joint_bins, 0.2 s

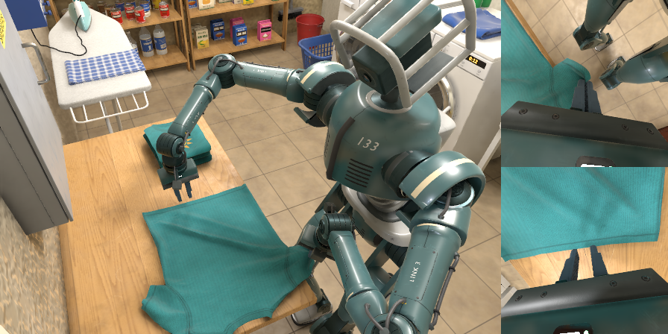R joints 88 55 -106 94 -89 75 -50, 464 -304 48, -7 1 -100, 100 -2 -7, 23. L joints 77 37 -112 143 -126 63 -26, 207 52 36, -3 -31 -95, -67 71 -21, 2. Torso joints 382. Base. Camera 622 536 928, -31 -67 -68, -91 42 0

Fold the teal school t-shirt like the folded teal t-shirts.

130 141 124 153 124 127 140 59 127 128 127 127 127 128 128 5 129 128 128 128
